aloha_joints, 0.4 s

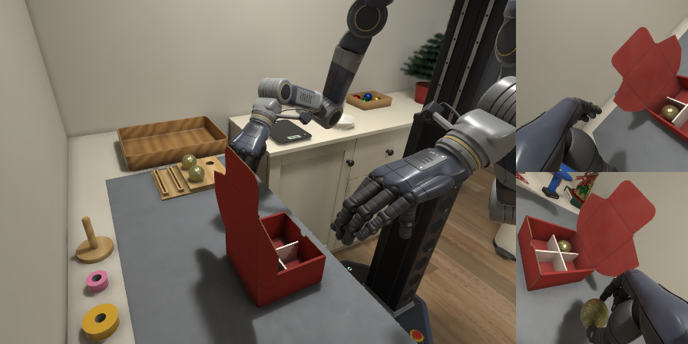R joints 42 17 -57 102 25 -64 -22, 505 -97 126, 20 1 -98, 78 61 17, 27, tips 15 17 125, 15 74 125, 7 44 67, -10 42 59, -22 41 54. L joints 60 25 -43 116 35 -83 -16, 489 278 245, 26 0 -97, -93 26 -25, 96, tips 15 12 123, 21 -106 124, 4 -106 125, -13 -107 122, -28 -104 102. Torso joints 681. Base. Camera 812 503 545, -42 -75 -51, -88 48 3
[1.049, 0.435, -0.744, 2.032, 0.617, -1.443, -0.283, 1.00, 0.015, 0.012, 0.123, 0.021, -0.106, 0.124, 0.004, -0.106, 0.125, -0.013, -0.107, 0.122, -0.028, -0.104, 0.102, 0.736, 0.290, -0.987, 1.778, 0.433, -1.125, -0.377, 0.28, 0.015, 0.017, 0.125, 0.015, 0.074, 0.125, 0.007, 0.044, 0.067, -0.010, 0.042, 0.059, -0.022, 0.041, 0.054, 0.681, 0.000, 0.000, 0.000]

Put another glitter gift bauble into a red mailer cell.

[1.050, 0.436, -0.743, 2.033, 0.619, -1.444, -0.283, 1.00, 0.015, 0.012, 0.123, 0.021, -0.106, 0.124, 0.004, -0.106, 0.125, -0.013, -0.107, 0.122, -0.028, -0.104, 0.102, 0.283, 0.574, -1.060, 1.583, 0.133, -1.156, -0.004, 0.13, 0.015, 0.022, 0.124, 0.015, 0.068, 0.124, 0.007, 0.044, 0.067, -0.010, 0.041, 0.060, -0.021, 0.040, 0.054, 0.681, 0.000, 0.000, 0.000]
